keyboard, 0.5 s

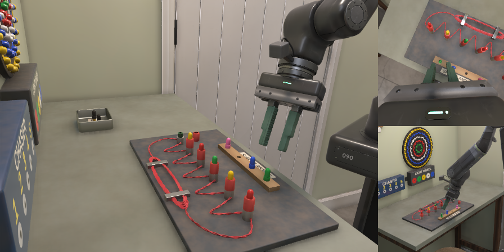R 163 225 521, -27 90 -33, -78 0 63, 26. Base. Camera 318, 1 36 93, 100 -3 0

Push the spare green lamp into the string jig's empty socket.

> d2 f11 s2
